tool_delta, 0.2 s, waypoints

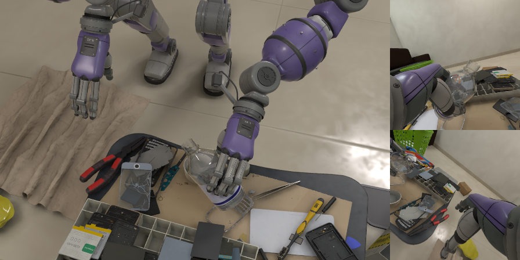R -184 847 824, 0 100 0, -25 0 -97, 96, tips 15 -12 123, 21 106 124, 4 106 125, -13 107 122. L 58 900 647, -40 83 -38, 1 42 91, 58, tips 16 -11 124, 20 -83 125, 3 -85 125, -13 -83 121. Camera 1268, 2 76 65, 100 -2 0

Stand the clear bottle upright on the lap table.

R500500500500500500500 L509495502503510484486t501461490i500524496m501514497r501504499
